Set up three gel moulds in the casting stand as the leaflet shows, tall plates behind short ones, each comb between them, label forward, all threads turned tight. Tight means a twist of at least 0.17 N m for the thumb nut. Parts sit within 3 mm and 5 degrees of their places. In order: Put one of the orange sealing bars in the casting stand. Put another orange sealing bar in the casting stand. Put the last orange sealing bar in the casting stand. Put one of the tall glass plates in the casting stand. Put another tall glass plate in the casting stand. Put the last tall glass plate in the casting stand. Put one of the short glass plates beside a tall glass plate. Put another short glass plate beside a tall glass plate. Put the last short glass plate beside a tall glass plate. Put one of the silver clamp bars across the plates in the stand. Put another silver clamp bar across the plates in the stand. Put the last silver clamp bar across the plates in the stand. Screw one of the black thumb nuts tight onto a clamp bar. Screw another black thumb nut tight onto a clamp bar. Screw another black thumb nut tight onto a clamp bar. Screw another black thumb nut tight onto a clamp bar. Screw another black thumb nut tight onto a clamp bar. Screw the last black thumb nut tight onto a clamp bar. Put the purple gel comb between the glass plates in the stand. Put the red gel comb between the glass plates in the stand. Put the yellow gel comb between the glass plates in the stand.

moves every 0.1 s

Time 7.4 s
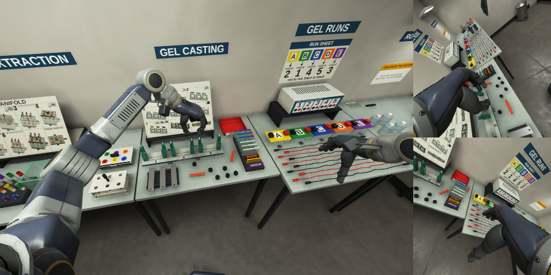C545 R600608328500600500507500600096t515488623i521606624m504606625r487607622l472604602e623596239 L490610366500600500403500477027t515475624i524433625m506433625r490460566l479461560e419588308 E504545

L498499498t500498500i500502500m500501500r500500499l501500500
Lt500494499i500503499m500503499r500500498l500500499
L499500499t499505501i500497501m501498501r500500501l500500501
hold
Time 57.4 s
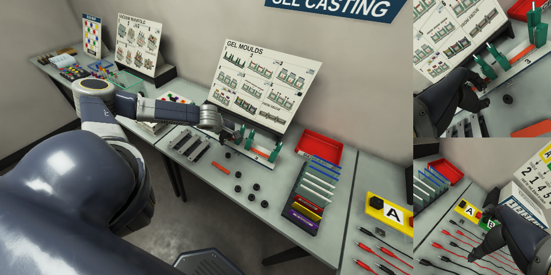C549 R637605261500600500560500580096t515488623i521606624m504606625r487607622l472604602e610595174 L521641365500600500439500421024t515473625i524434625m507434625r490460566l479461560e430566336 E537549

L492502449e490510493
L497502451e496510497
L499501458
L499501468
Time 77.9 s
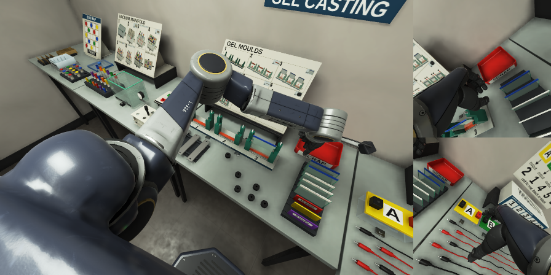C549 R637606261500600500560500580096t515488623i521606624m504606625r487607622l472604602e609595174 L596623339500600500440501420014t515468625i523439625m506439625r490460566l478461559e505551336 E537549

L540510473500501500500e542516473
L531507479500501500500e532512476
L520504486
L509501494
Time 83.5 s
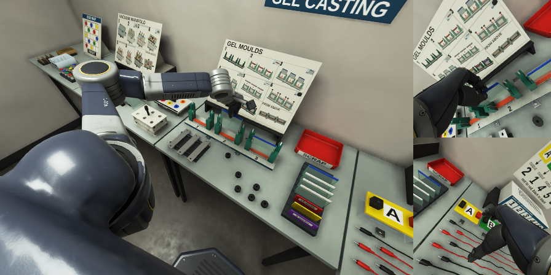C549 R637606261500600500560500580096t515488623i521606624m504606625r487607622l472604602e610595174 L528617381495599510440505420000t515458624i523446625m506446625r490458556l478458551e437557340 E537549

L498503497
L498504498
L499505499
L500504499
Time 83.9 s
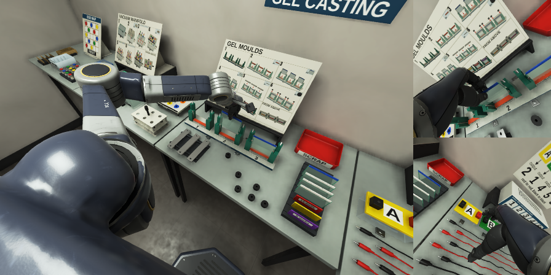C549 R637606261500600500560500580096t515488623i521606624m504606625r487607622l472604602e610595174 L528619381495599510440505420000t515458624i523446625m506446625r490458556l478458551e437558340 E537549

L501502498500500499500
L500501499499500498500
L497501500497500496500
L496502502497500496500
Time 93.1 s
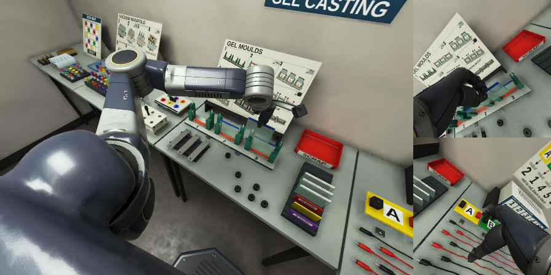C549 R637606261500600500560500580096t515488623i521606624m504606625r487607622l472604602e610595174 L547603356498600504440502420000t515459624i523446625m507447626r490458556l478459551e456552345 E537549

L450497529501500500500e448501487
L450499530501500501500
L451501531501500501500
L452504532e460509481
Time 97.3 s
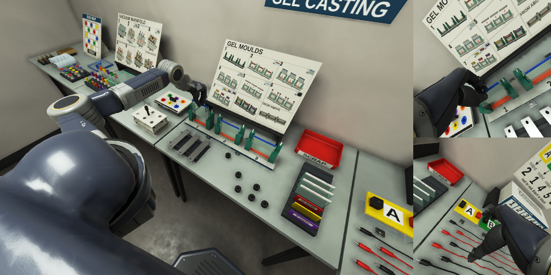C549 R637606261500600500560500580096t515488623i521606624m504606625r487607622l472604602e610595174 L494621406505600504438506422000t515459624i524446625m506447625r490457556l478459551e420572328 E537549

hold
hold
L500506499
L499513499
L499517499499501499500e502508500
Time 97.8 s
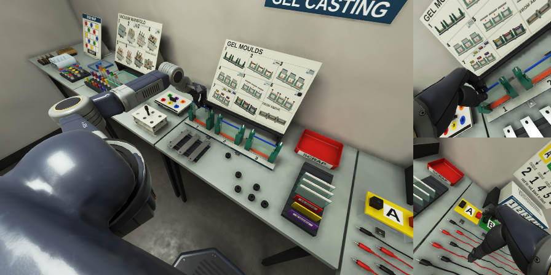C549 R637606261500600500560500580096t515488623i521606624m504606625r487607622l472604602e610595174 L494624406504600504438506422000t515459624i524446625m506447625r490457556l478459551e420574328 E537549

L499517499e502507500
L499514499
L499510499t500489496i499505498m500505497
Lt500496499i500502499m500502499
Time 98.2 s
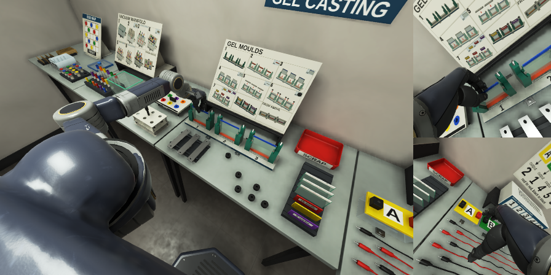C549 R637606261500600500560500580096t515488623i521606624m504606625r487607622l472604602e610595173 L493630406505600503437506422000t515459624i524446625m506447625r490457556l478459551e421577328 E537549

Lt500501500i500499500m500499500
Lt500502500i500498500m500498500
Lt500503500i500497500m500497500
Lt500504500i500496500m500496500
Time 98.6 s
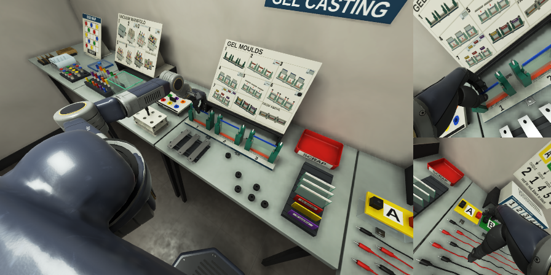C549 R637606261500600500560500580096t515488623i521606624m504606625r487607622l472604602e610595174 L493631406505600503437506422002t515461625i524443625m506444625r490457556l478459551e421577328 E537549

Lt500507500i500495500m500495500r500502504l500501501
Lm500496500l501502505
Lr500502507l500501504
L500497499l500501503
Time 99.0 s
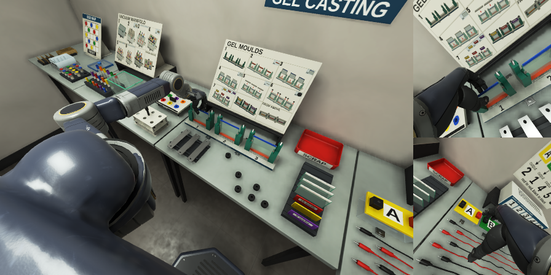C549 R637606261500600500560500580096t515488623i521606624m504606625r487607622l472604602e610595174 L493631406505600503437506422014t515468625i524439625m506439625r490459560l478460555e421577328 E537549

L500490499r500500504l500500502
L502483496r500500502
L507482487r500500502l501500502
L514483476r500500502e495486499
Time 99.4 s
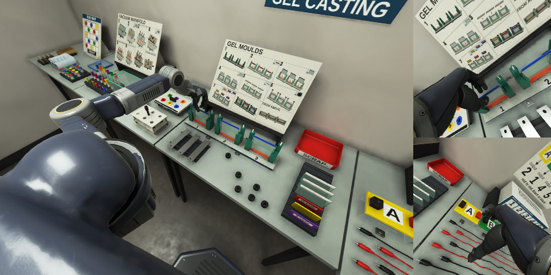C549 R637606261500600500560500580096t515488623i521606624m504606625r487607622l472604602e610595173 L495625404505600503437506422014t515468625i524439625m506439625r490460565l478460557e420575327 E537549

L523483466l500500502
L532484459500499501500l500500502
L538488457
L540492458e516491513
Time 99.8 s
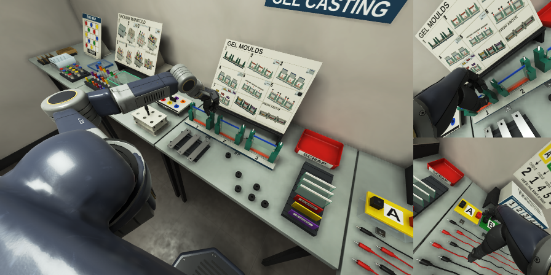C549 R638605261500600500560500580096t515488623i521606624m504606625r487607622l472604602e610594174 L508618387504600503438505422014t515468625i524439625m506439625r490459566l478461560e420569329 E537549

L542496460499500500500e520490516
L544499461
L545502462499500501500
L546504463e542501522
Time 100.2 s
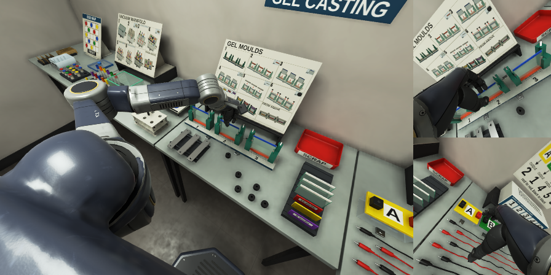C549 R638606261500600500560500580096t515488623i521606624m504606625r487607622l472604602e610595174 L528618370503600502438504422014t515468625i524439625m506439625r490459566l479461560e431567337 E537549

L547505464500499500500e545502520
L547506465500499500500e550505517
L547508465e554504514
L547509466499500501500e558505510
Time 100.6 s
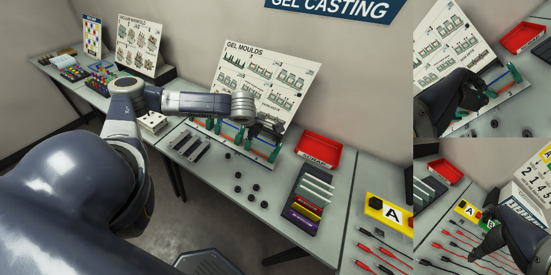C549 R637606261500600500560500580096t515488623i521606624m504606625r487607622l472604602e609595174 L549622355502600502438503421014t515468625i524439625m506439625r490459566l479461560e453568345 E537549

L548507467e560505505
L548507466e558506500
L547507466e557505495
L547506466500499500500e557505490
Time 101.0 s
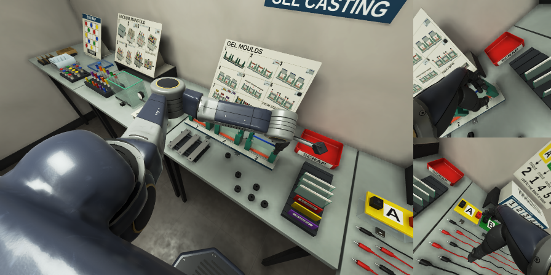C549 R637606261500600500560500580096t515488623i521606624m504606625r487607622l472604602e610595174 L571625340501600501438502421014t515468625i524439625m506439625r490459566l479461560e478570345 E537549

L547506466e557502485
L547506466500500500500e555503480
L546505467e552502476
L542504469499500500500
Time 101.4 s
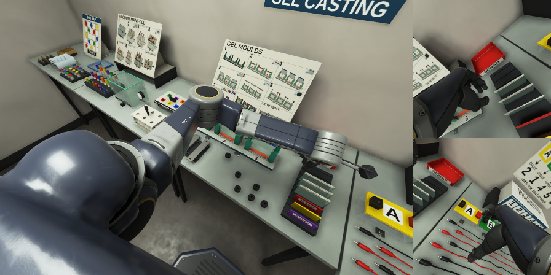C549 R637606261500600500560500580096t515488623i521606624m504606625r487607622l472604602e609595174 L592628326500600501439501421014t515468625i524439625m506439625r490459566l479461560e503571337 E537549

L533502475
L522501483
L509500492
hold
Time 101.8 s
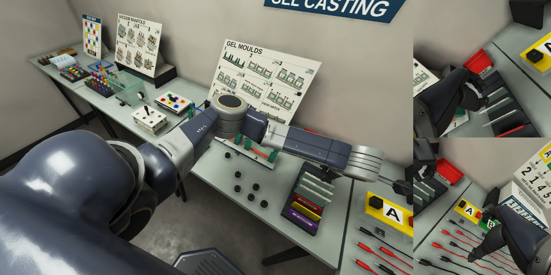C549 R637606261500600500560500580096t515488623i521606624m504606625r487607622l472604602e609594174 L603629318500600500439500421014t515468625i524439625m506439625r490459566l479461560e514572329 E537549

L498499500
hold
hold
hold
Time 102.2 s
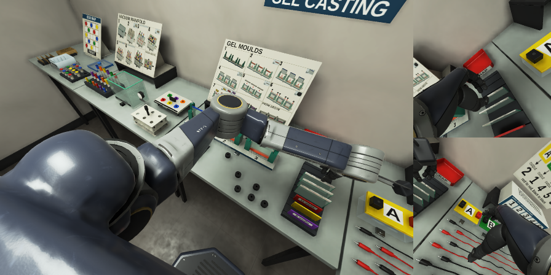C549 R637606261500600500560500580096t515488623i521606624m504606625r487607622l472604602e609594174 L603629318500600500439500421014t515468625i524439625m506439625r490459566l479461560e514572329 E537549

L498499500
L497499501
hold
hold
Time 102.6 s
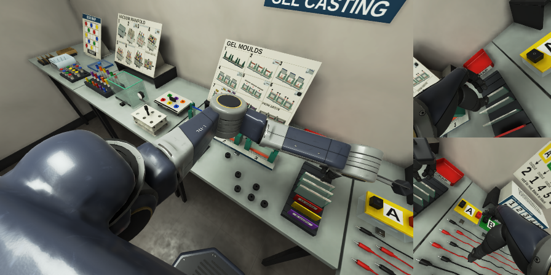C549 R637606261500600500560500580096t515488623i521606624m504606625r487607622l472604602e609594174 L602629318500600500439500421014t515468625i524439625m506439625r490459566l479461560e514572330 E537549

hold
L499508500
L499516501
L499517501e503505497
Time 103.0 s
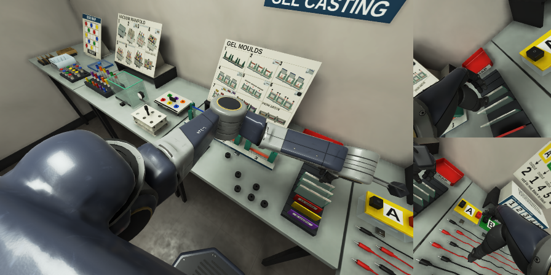C549 R637606261500600500560500580096t515488623i521606624m504606625r487607622l472604602e609594174 L602632318500600500439500421014t515468625i524439625m506439625r490459566l479461560e514574329 E537549

L498514501t500495500i500504500m500504500
L498511500t500494500i500505500m500505500
L498508500t500494500i500505500m500505500
L499504500t500495500i500505500m500505500
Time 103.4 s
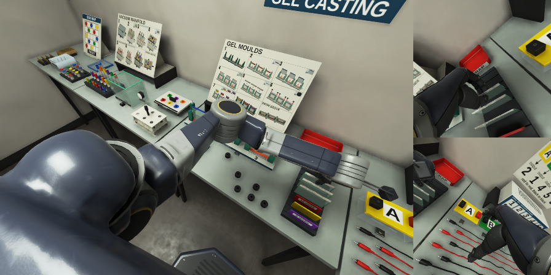C549 R637606261500600500560500580096t515488623i521606624m504606625r487607622l472604602e609595174 L602638319500600500439500421004t515463625i524443625m506444625r490459566l479461560e514576329 E537549

Lt500495500i500505500m500505500
Lt500495500i500505500m500505500
Lt501494498i499502499m500502499r500500499l500500499
Lt501488495i498503498m499504497r500500497l500500497
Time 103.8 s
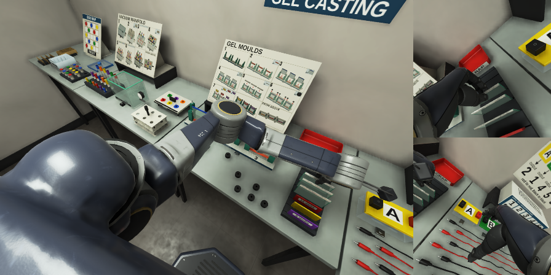C549 R637606261500600500560500580096t515488623i521606624m504606625r487607622l472604602e609595174 L602638319500600500439500421000t515461625i524447626m507447626r490459566l478461560e514576329 E537549

Lt502484493i498505497m499506496l501500497
Lt502486494r500500497
Lt502486495i499507497m499508496r500500497l501499498
L498497499l500500498
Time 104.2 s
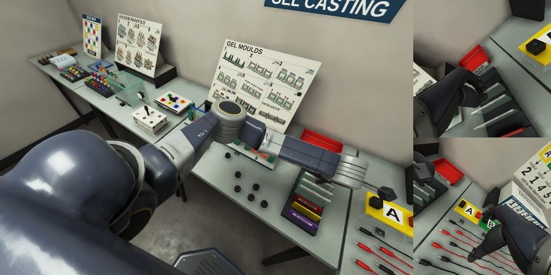C549 R637606261500600500560500580096t515488623i521606624m504606625r487607622l472604602e609595174 L602638319500600500439500421000t515459624i523446625m506446625r490460562l479460556e514576329 E537549

L498490499r500500497l500500498
L498482500l500500498
L493482504r500500497l500499498
L486486509501499501500
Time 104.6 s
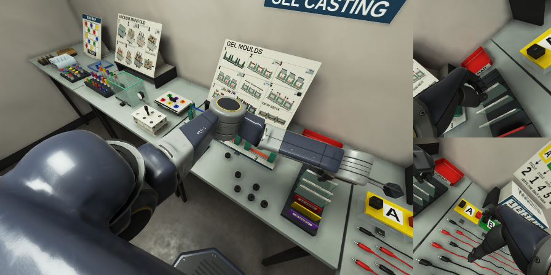C549 R637606261500600500560500580096t515488623i521606624m504606625r487607622l472604602e609595174 L601633319500600500439500421000t515459624i524447625m506447625r491460559l479460553e512574330 E537549

L474486516r499499498l500499498e480491516
L464483523502500501500e469488522
L457481528503500501500e460488524
L454479530503500501500t501486495r500499499l500499499e456489522
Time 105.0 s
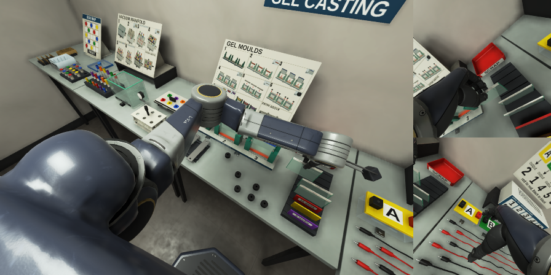C549 R637606261500600500560500580096t515488623i521606624m504606625r487607622l472604602e609595174 L587625329499600503440502420000t515459624i524447625m506447625r490459557l478459552e499570339 E537549

L454479531502501502500e453490519
L455479532502500502500e453488515
L458483535503500502500r500499499e454489511
L464488537e457493507
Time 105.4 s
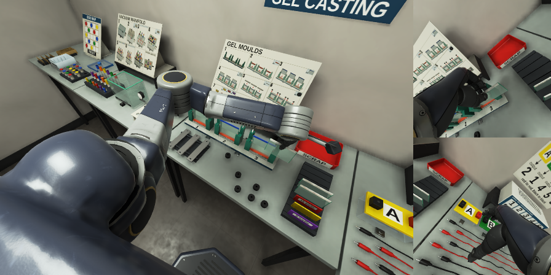C549 R637606261500600500560500580096t515488623i521606624m504606625r487607622l472604602e609595174 L568617343497600507439504421000t514459624i524447625m506447625r490458556l478458551e479565346 E537549

L472494532501500501500e468497503
L481499523501500501500e479499501
L490500512e491500500
Le498500500
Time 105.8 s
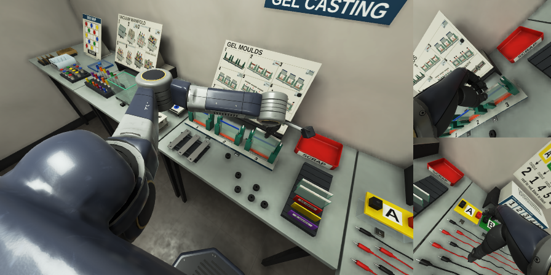C549 R637606261500600500560500580096t515488623i521606624m504606625r487607622l472604602e609595173 L559616354496600509439504421000t514459624i524447625m505447625r490457556l478458551e468564346 E537549

hold
hold
hold
hold
L500501500
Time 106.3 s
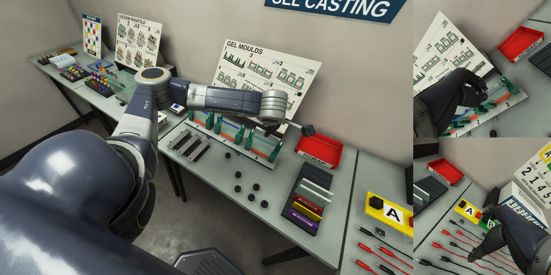C549 R637606261500600500560500580096t515488623i521606624m504606625r487607622l472604602e610595174 L559615354496600509439504421000t514459624i524447625m505447625r490457556l478458551e468563346 E537549

L501502501500499500500
L501503502500499501500
L501504503500499501500
L501504503499499501500
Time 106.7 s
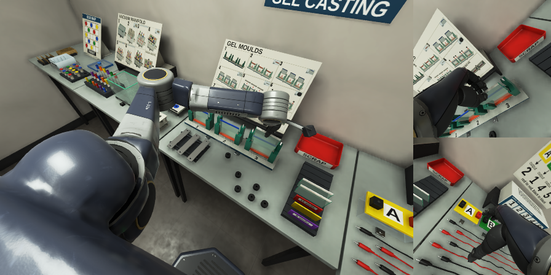C549 R637606261500600500560500580096t515488623i521606624m504606625r487607622l472604602e610595174 L560617355494599509440503420000t514459624i524447625m505447625r490457556l478458551e469564346 E537549

L500504502
L500504500
L500504500
L500503501
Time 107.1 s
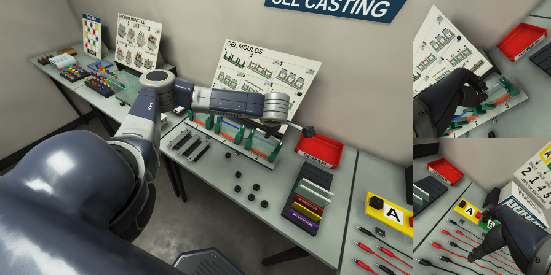C549 R637606261500600500560500580096t515488623i521606624m504606625r487607622l472604602e610595174 L561619356494600508440502420000t514459624i524447625m506447625r490457556l478458551e470565346 E537549

L500504501
L499505500
L499504499
L500502498500500499500
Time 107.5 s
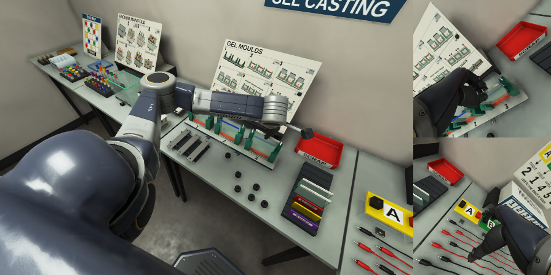C549 R637606261500600500560500580096t515488623i521606624m504606625r487607622l472604602e610595174 L561621356494600508440502420000t514459624i524447625m506447625r490457556l478458551e470567346 E537549

L500501498499500498500
L498501500498500496500
L496502502497500496500
L495503503497500496500
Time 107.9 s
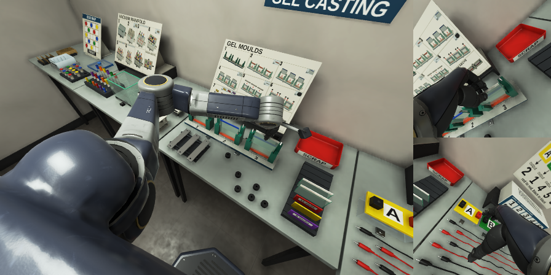C549 R637606261500600500560500580096t515488623i521606624m504606625r487607622l472604602e610595174 L561622356498600505440503420000t514459624i524447625m505447625r490457556l478458551e467569346 E537549

L496503502498500497500e491501500
Le497499500
hold
hold
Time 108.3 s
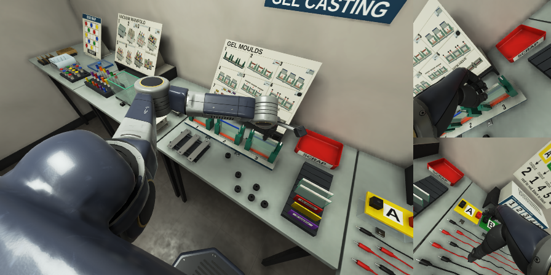C549 R637606261500600500560500580096t515488623i521606624m504606625r487607622l472604602e610595174 L560623356501600503440503420000t514459624i524447625m505447625r490457556l478458551e465569346 E537549

hold
L498503500
L498507501499500500500
L499507501
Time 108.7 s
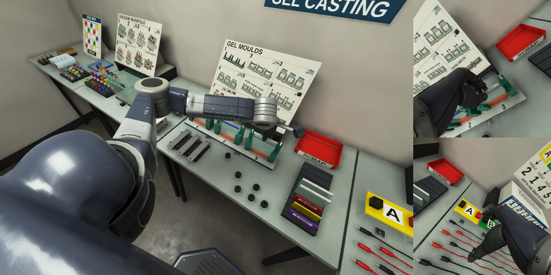C549 R637606261500600500560500580096t515488623i521606624m504606625r487607622l472604602e610595174 L560625357501600503440502420000t514459624i524447625m505447625r490457556l478458551e465570346 E537549

L499505500t501489496i499505498m500506497
Lt500496499i500502500m500502499
Lt500501500i500499500m500499500
Lt500502500i500498500m500498500
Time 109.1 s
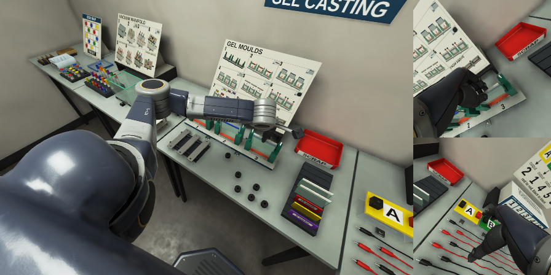C549 R637606261500600500560500580096t515488623i521606624m504606625r487607622l472604602e610595174 L560626357500600502440502420000t514460625i524446625m506446625r490457556l478458551e465571346 E537549

Lt500503500i500497500m500497500
Lt500504500i500496500m500496500
Lt500506500i500495500m500495500r500500503l500502504
Lm500496500r500501503l500501503
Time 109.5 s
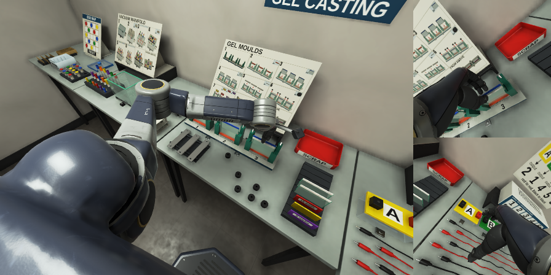C549 R637606261500600500560500580096t515488623i521606624m504606625r487607622l472604602e610595174 L560626357500600502440502420008t514465625i524441625m506441625r490458556l478459552e465571346 E537549

Lt501503500r500502507l501502505
Lr500501504l500500503
Ll500500503
L499496498r500500502l500500502
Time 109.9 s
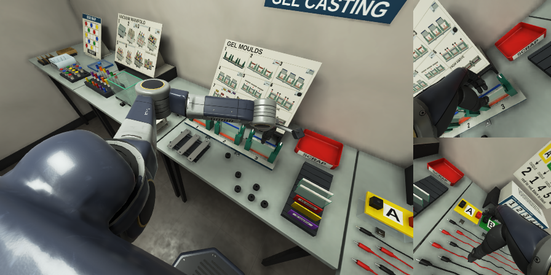C549 R637606261500600500560500580096t515488623i521606624m504606625r487607622l472604602e610595174 L560626357500600502440502420013t515467625i524439625m506439625r490459562l478460557e465571346 E537549

L500492496m501500500
L505490490r500500502
L511491481r500500502l501500501e515494501
L518492471e525494500
